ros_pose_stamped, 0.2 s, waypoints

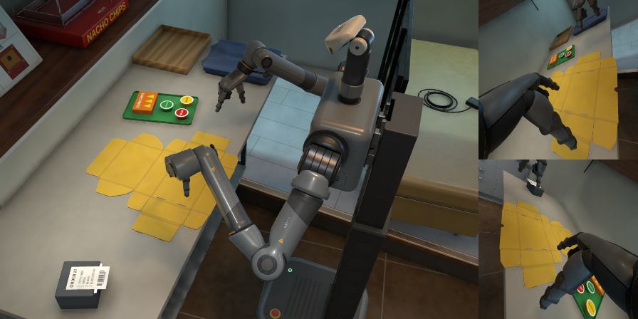R 497 -214 1068, 6 7 -100, 64 76 9, 71, tips 17 -13 122, 29 105 124, 6 44 75, -13 40 67. L 496 218 1078, 6 -7 -100, -65 75 -9, 71, tips 17 13 122, 29 -105 124, 6 -44 75, -13 -40 67. Base. Camera -20 1153 2205, 23 -67 -70, -94 -35 2
right_pose: {position: {x: 0.4968, y: -0.2143, z: 1.0680}, orientation: {x: 0.345, y: 0.938, z: 0.043, w: 0.016}}
right_gripper: {position: 0.0710}
right_thumb: {thumb_x: 0.0168, thumb_y: -0.0129, thumb_z: 0.1219}
right_index: {index_x: 0.0290, index_y: 0.1049, index_z: 0.1235}
right_middle: {middle_x: 0.0056, middle_y: 0.0442, middle_z: 0.0751}
right_ring: {ring_x: -0.0131, ring_y: 0.0400, ring_z: 0.0670}
left_pose: {position: {x: 0.4961, y: 0.2181, z: 1.0784}, orientation: {x: -0.350, y: 0.936, z: -0.044, w: 0.018}}
left_gripper: {position: 0.0710}
left_thumb: {thumb_x: 0.0169, thumb_y: 0.0130, thumb_z: 0.1219}
left_index: {index_x: 0.0290, index_y: -0.1049, index_z: 0.1235}
left_middle: {middle_x: 0.0056, middle_y: -0.0442, middle_z: 0.0750}
left_ring: {ring_x: -0.0131, ring_y: -0.0403, ring_z: 0.0671}
base: {forward: 0.0000, left: 0.0000, turn_left: 0.000}

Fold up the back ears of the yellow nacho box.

right_pose: {position: {x: 0.5057, y: -0.2096, z: 1.0625}, orientation: {x: 0.336, y: 0.941, z: 0.042, w: 0.018}}
right_gripper: {position: 0.0703}
right_thumb: {thumb_x: 0.0168, thumb_y: -0.0127, thumb_z: 0.1219}
right_index: {index_x: 0.0285, index_y: 0.1029, index_z: 0.1240}
right_middle: {middle_x: 0.0056, middle_y: 0.0442, middle_z: 0.0750}
right_ring: {ring_x: -0.0129, ring_y: 0.0400, ring_z: 0.0669}
left_pose: {position: {x: 0.5052, y: 0.2192, z: 1.0722}, orientation: {x: -0.342, y: 0.939, z: -0.043, w: 0.021}}
left_gripper: {position: 0.0703}
left_thumb: {thumb_x: 0.0168, thumb_y: 0.0126, thumb_z: 0.1220}
left_index: {index_x: 0.0290, index_y: -0.1030, index_z: 0.1240}
left_middle: {middle_x: 0.0056, middle_y: -0.0442, middle_z: 0.0749}
left_ring: {ring_x: -0.0129, ring_y: -0.0403, ring_z: 0.0670}
